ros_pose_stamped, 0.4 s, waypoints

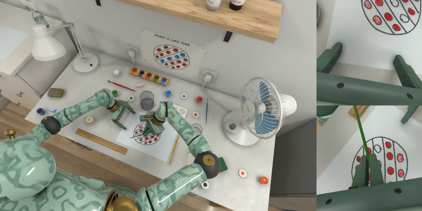R 465 -203 812, -36 42 -83, 75 66 1, 5. L 535 -87 766, -11 -54 -84, -98 20 0, 96. Base. Camera 192 -323 1700, 45 9 -89, 22 -98 1
right_pose: {position: {x: 0.4654, y: -0.2028, z: 0.8119}, orientation: {x: -0.396, y: -0.872, z: -0.123, w: 0.260}}
right_gripper: {position: 0.0046}
left_pose: {position: {x: 0.5354, y: -0.0869, z: 0.7662}, orientation: {x: 0.605, y: -0.743, z: 0.180, w: 0.221}}
left_gripper: {position: 0.0959}
base: {forward: 0.0000, left: 0.0000, turn_left: 0.000}

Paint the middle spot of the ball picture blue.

right_pose: {position: {x: 0.4661, y: -0.2029, z: 0.8118}, orientation: {x: -0.396, y: -0.872, z: -0.123, w: 0.261}}
right_gripper: {position: 0.0004}
left_pose: {position: {x: 0.5357, y: -0.0861, z: 0.7607}, orientation: {x: 0.606, y: -0.744, z: 0.177, w: 0.219}}
left_gripper: {position: 0.0960}
base: {forward: 0.0000, left: -0.0001, turn_left: 0.000}
